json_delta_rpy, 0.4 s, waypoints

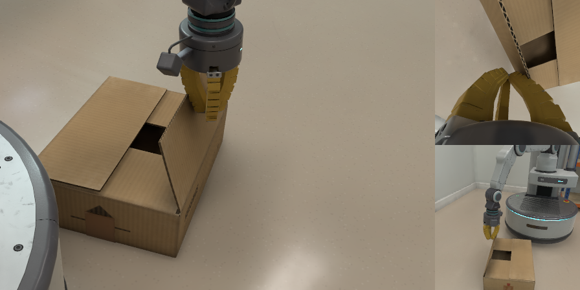R 513 -244 188, 10 -6 -99, 1 100 -5, 1. Camera -95 -465 604, 76 25 -59, 39 -91 11

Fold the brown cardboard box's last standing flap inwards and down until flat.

{"arm": {"position": {"x": -10.7, "y": 58.8, "z": -27.1}, "rotation": {"roll": 0.9, "pitch": 1.1, "yaw": 0.5}, "grip": 0.02}}
